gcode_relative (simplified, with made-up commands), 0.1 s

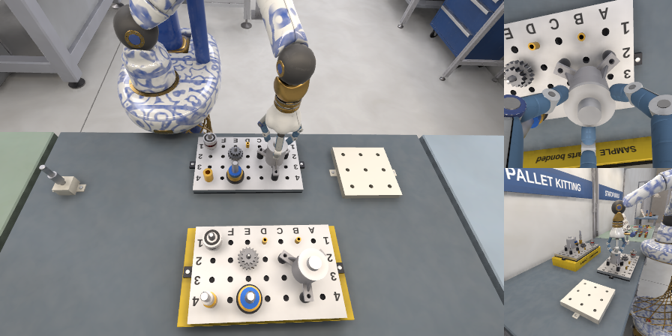R 331 386 989, -1 0 -100, 65 76 -1, 51, tips 0 -32 146, 30 17 146, -29 17 146. Base. Camera 743 270 1525, -53 6 -85, 4 100 5

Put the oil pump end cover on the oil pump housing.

G91 G1 X0.0 Y0.0 Z0.0 A0.0 B0.0 C0.0 S56.6
M100 (thumb) 0.0 -2.8 0.2
M100 (index) 2.3 1.6 0.3
M100 (middle) -2.5 1.6 0.3
